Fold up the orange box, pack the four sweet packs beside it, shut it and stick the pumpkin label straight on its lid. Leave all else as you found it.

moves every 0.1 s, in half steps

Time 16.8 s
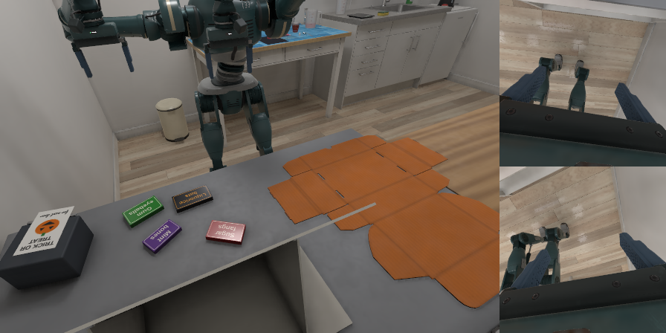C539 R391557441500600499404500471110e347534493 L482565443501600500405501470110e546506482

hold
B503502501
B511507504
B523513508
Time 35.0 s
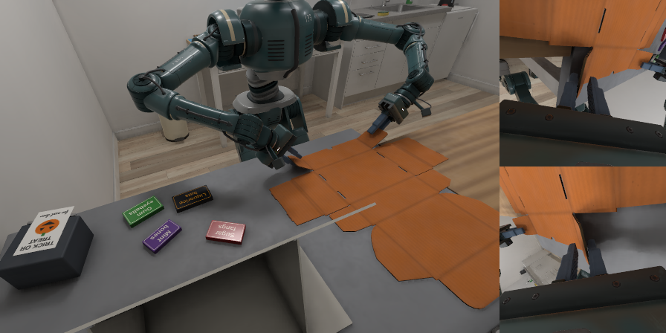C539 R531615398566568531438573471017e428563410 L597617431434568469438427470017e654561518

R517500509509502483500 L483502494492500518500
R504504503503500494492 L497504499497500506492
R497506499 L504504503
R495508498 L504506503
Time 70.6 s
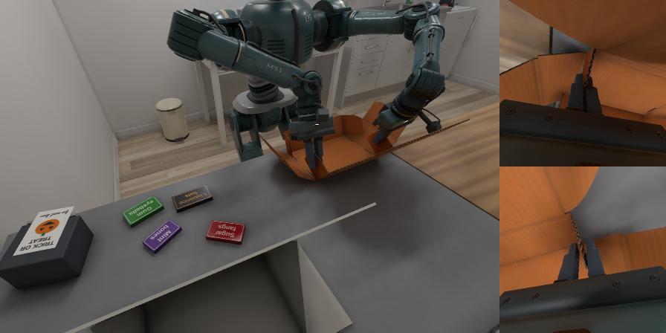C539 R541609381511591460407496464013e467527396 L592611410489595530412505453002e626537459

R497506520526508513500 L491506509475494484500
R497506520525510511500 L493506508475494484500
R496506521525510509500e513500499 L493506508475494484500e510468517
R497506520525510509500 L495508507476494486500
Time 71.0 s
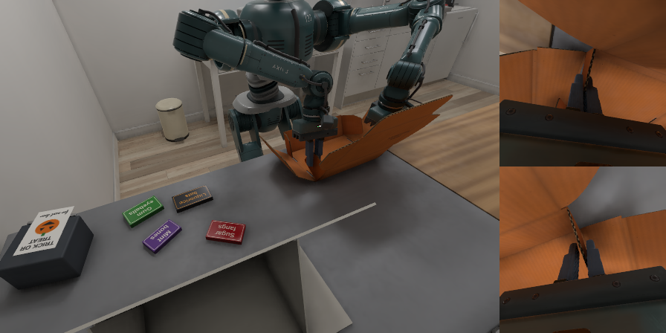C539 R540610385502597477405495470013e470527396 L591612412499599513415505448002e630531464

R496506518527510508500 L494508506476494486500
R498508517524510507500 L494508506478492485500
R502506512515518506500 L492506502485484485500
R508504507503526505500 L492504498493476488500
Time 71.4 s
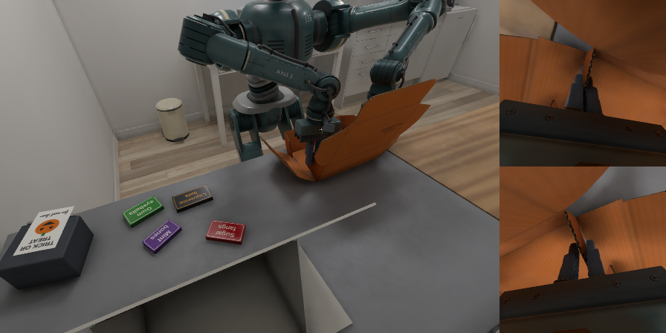C539 R540611388497600491403495477013e473529395 L590613412507600500419506441002e630526465

R514502504498530505500 L492502493499472489500
R512502500497524504500 L493502495500476491500
R500500500499496498500 L501502502496504497500e498492501
R487500501502466492500 L509500509494534506500e524496523
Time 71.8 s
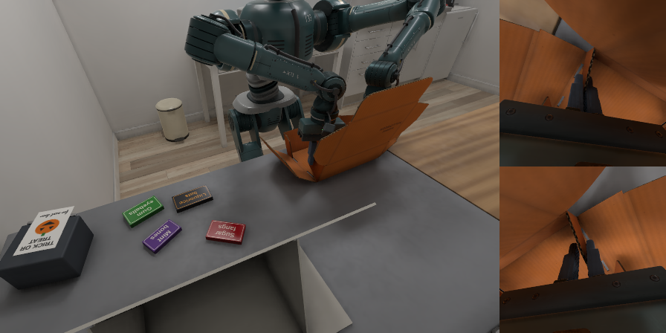C539 R541611389495599491401493486013e476529395 L589613412510599499425507435002e627525463

R481498499505450488500 L516500512494552510500e537504534
R480500497507446487500 L517500511493554513500e539510538
R480500493507444487500 L518500508493554513500
R483500494506448490500 L517500506494550510500
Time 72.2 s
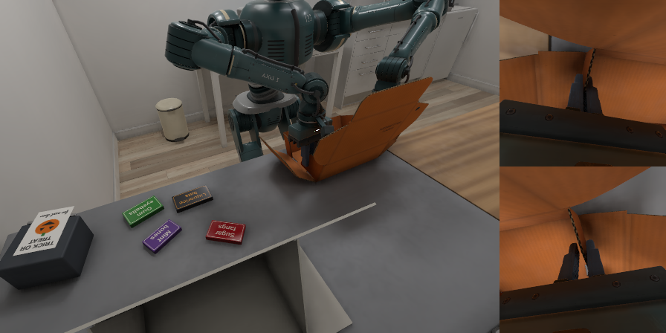C539 R537611388507600495414503449013e464532395 L592613414499600493405497469002e636527471

R491500496503468494500 L513502502496532505500
hold
hold
R499500498500500500500 L500500500499500498500
hold
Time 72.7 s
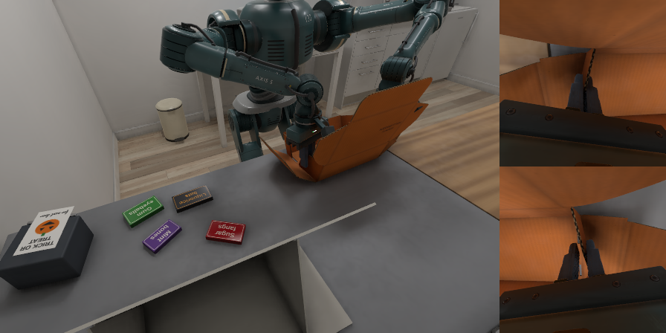C539 R536611387509600497420505441013e461533396 L593613415496600492403495478002e638529474

R500500500
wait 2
R501500502
L499500498
R501500502
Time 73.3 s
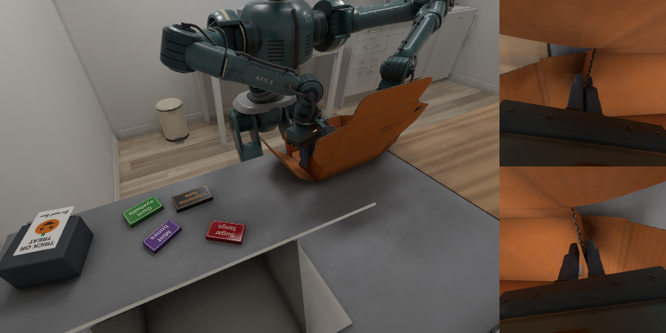C539 R537611387509600497420505441013e461533396 L593613414497600492403495478002e638529474

hold
hold
hold
R496500497500500500513
R494494497e497492502
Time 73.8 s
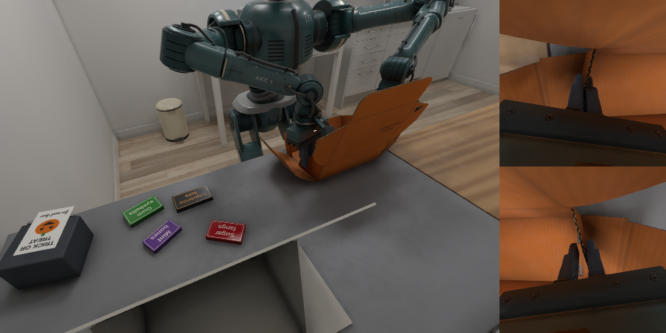C539 R536611387509600497420505441018e461533396 L593613414497600492403495478002e638529474

R492472498e490478506
R494450501500500500507
R490436508500492500500
R486436512499482498514
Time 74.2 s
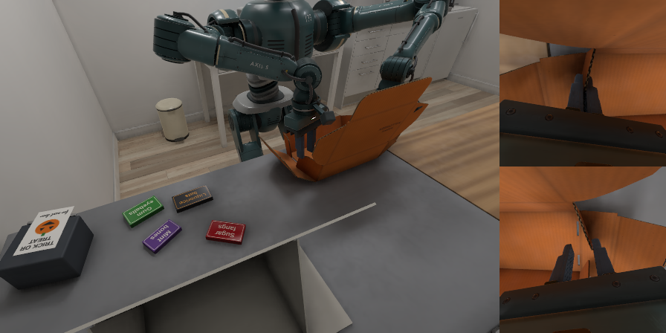C539 R534601388509599497422505438034e458528397 L593613414496600492403495478002e638529474

R488456511497464495500
R491480509494446494520
R491494509494438494500
R491498512494438494520e472506507
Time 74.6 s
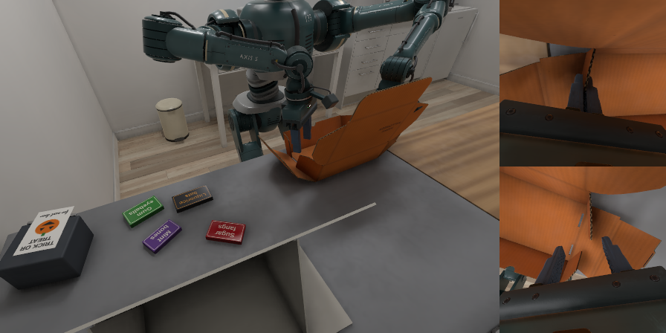C539 R532596390515599498451505413063e452528399 L593613414496600492403495478002e638529474

R492500514493438492500e474506507
R492500514493436492519e476510506
R489500513495436491500e474512507
R489500513495438491519
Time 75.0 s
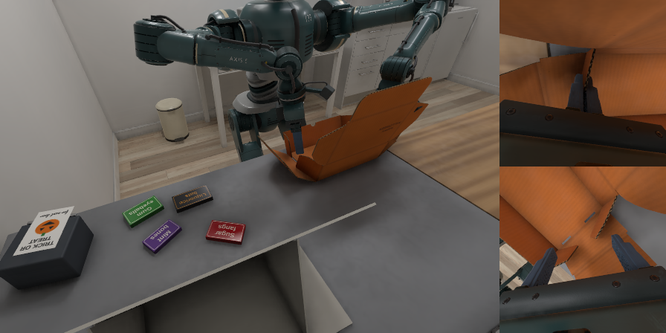C539 R530596393521598501495502400091e446530400 L593613414496600492403495478002e638529474

R487500514493438492500
R490502515494442494510
R491510509495464496500
R494518506496490497500
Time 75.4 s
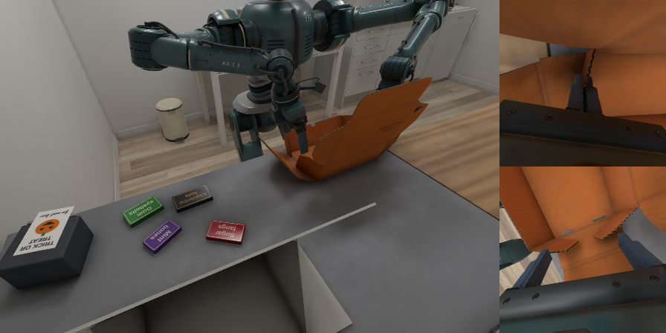C539 R528597395524597505527498404105e442533402 L593613414496600492403495478002e638529474

R495522503495504498500
R500522500495506498500
R504516491
R507514484500502500500 L500502500
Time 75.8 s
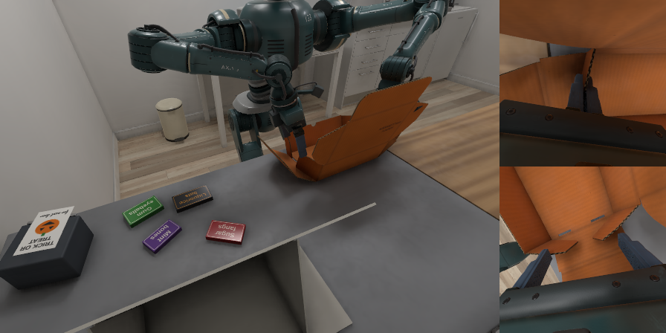C539 R528600395525597502525495403105e441534402 L593613414497600492403495478002e638529474

R509516479
R510516481500502500494
R508518486503502501500
R505518493505500502500
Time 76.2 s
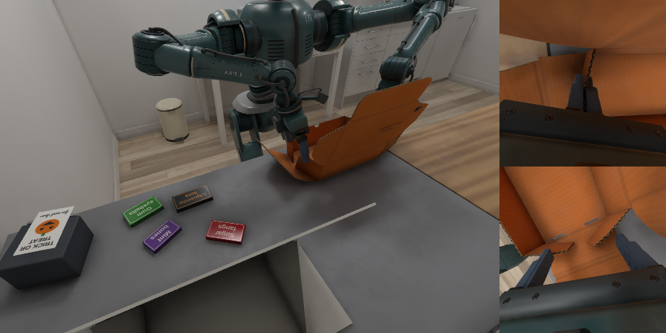C539 R530602391525597504524498403099e443535400 L593613415497600492403495478002e638529474

R503516496504500503500
R500512500501498502496
R506510506498494501500
R512508509496488500497e511492496
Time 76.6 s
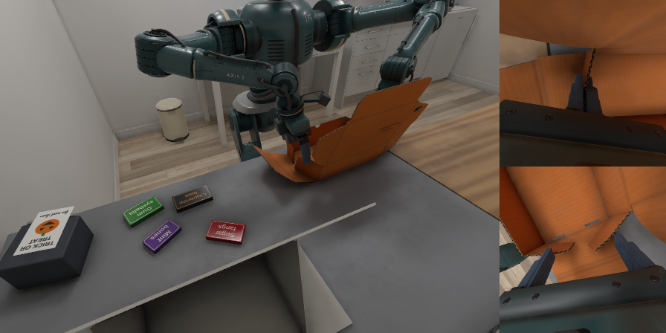C539 R531603391524597506527500404091e445536400 L593613414497600492403495478002e638529474

R517508514496484500500
R518508515497482499496
R517508514497482499500
R516506512497484499500
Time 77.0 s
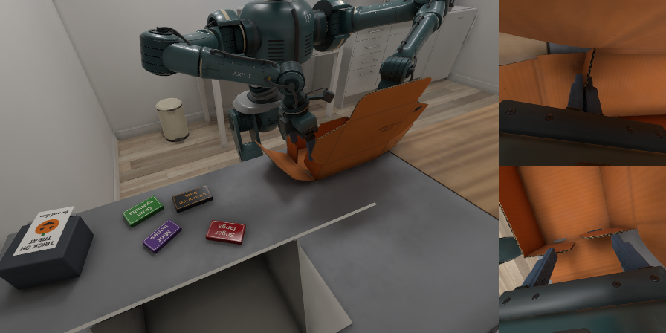C539 R534603393524597508539498408086e448535399 L593613415497600492403495478002e638529474

R512508509
R506508506
hold
hold
R498508505497500499500
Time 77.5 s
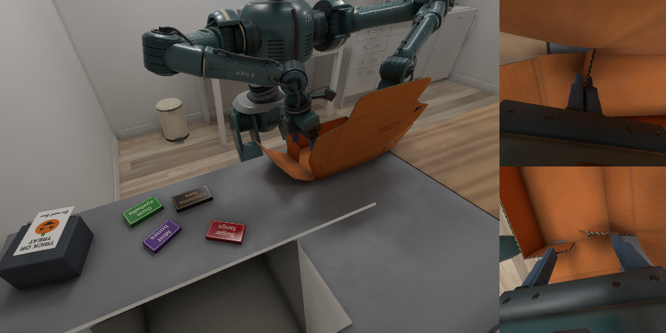C539 R535602394524597508541497409086e450535398 L593613415497600492403495478002e638529474

R498506508497500499497
R496506509497502499500
R496508509497502499500
R497508506497500499500
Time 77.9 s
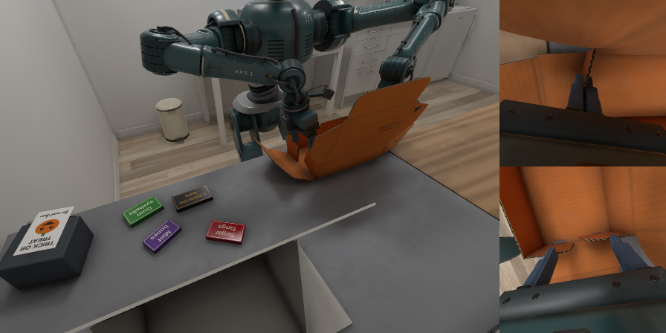C539 R535602395525597505540495408083e448535399 L593613415497600492403495478002e638529473

R498508505
hold
hold
R497510504501502502500
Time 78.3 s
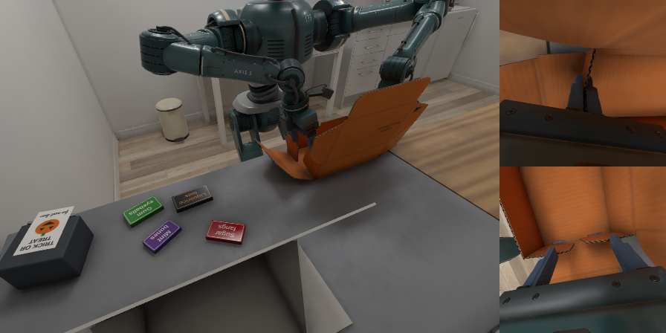C539 R535602395525597505540494408083e448535399 L593613415497600492403495478002e638529473

R500512504504504503500
R500512504
hold
hold
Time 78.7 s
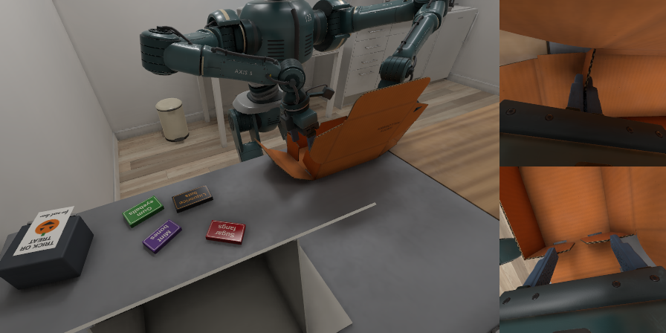C539 R535602395525597505538495408083e448535399 L593613415497600492403495478002e638529473

L503500501500500500512
L504500500500500500524
L505498502
L505492502
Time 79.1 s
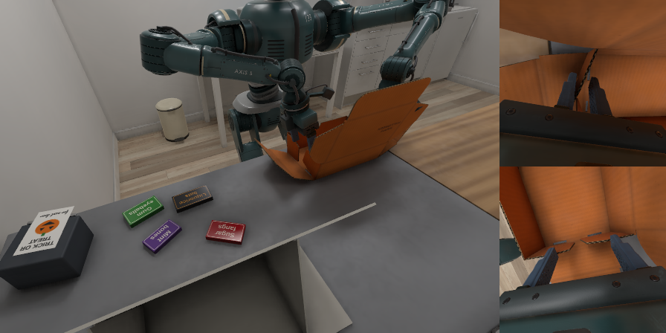C539 R535602395525597505538495408083e448535399 L594613415497600492403495478025e639529474

L504468503
R497512504501500502508 L503440505
R497512504502500503500 L509418511499498503500e510462535
R498510505505500504516 L521414518498498505507e518464549
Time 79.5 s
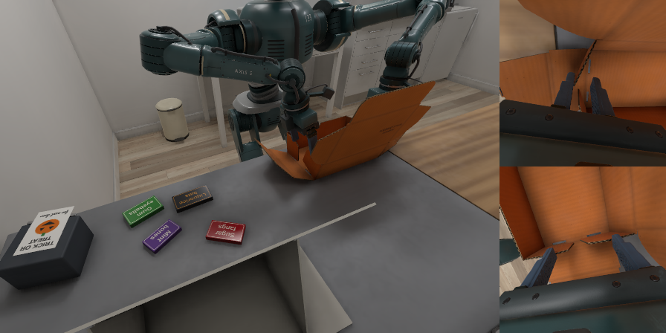C539 R535602395525597505538495408091e448535399 L595602416496600492403495478026e640524479

R499512507506500503500 L549438530499494514500e538488577
R499514507506500503500 L574472543497490524511
L587492550498486529500
L590496551498486529506
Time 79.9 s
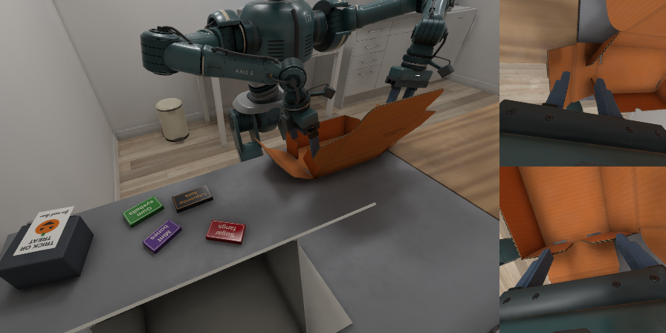C539 R535601395524597507538497408100e449535398 L609593424483598489406480471039e650526498

R497514504 L589496549498488529500
L585502547496488530500e520540594
L562524534492492539500e513546577
L537548521485494547500e508548555
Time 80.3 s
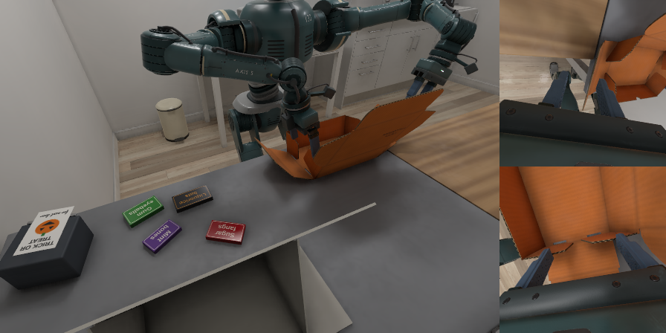C539 R535601395524597507538497408100e449535398 L625594434461590483416457465045e655536518

L513574507479498553500
L494582494476498552503
L476576486484498536500
L462556480
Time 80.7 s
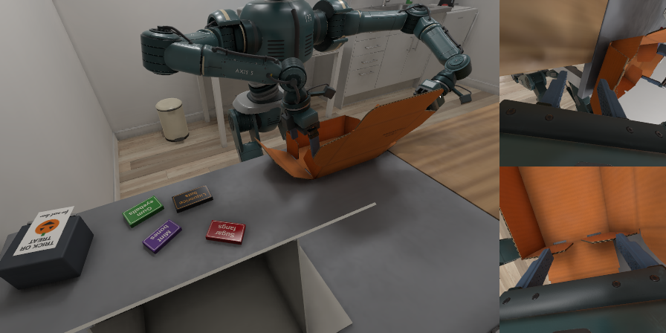C539 R535601395524597507538497408100e449535398 L625610434433569471438427472048e655546520

L460522481502500492500
L467490486509500479500
L475470489511500474500
L481464490512500473500
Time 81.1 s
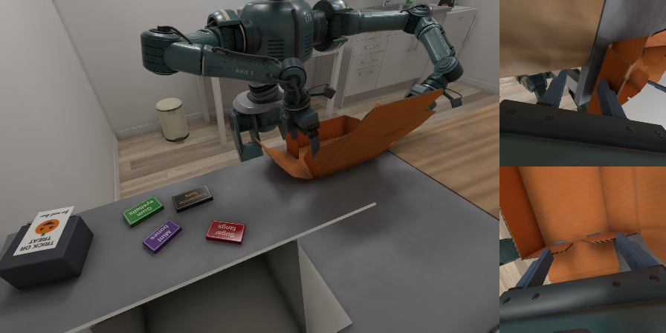C539 R535601395524597507538497408100e449535398 L618610431441576474430435469048e655544517

L481464490512500473500e495454475
R497514504505500504487 L478464489510498476500e493454472
R496516505 L469468485500496484500e496468489
R495518507504500503474 L461472483490492490500
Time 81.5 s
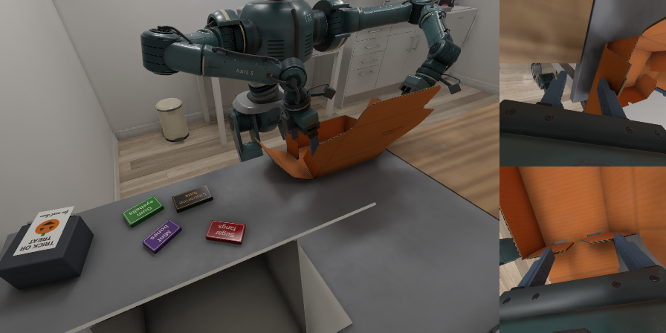C539 R535602395524597507538497408090e449535398 L613603428455586477421450465048e654536512

R495518507504502503500 L457478480483490491500
R497518506504502503479 L453484478481488490500
R496516505 L453490478479486491500
R496514505502500503482 L454494480479486491500
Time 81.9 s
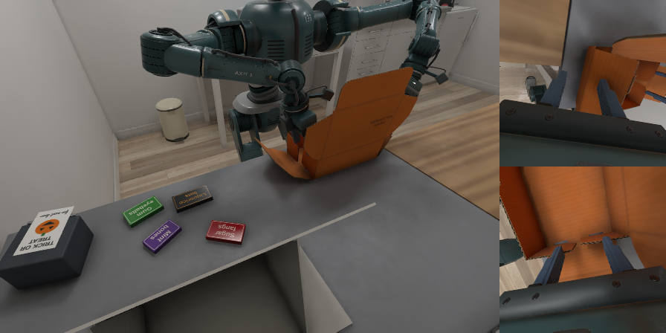C539 R535603396524597507537498407060e448536398 L603599424464585462420451465048e654533512

R494514506 L455496481479486491500
R497510506501500502500 L455500481479488491500e499504478
L460506481479488491500
R498510505501500502505 L465510483482488492500
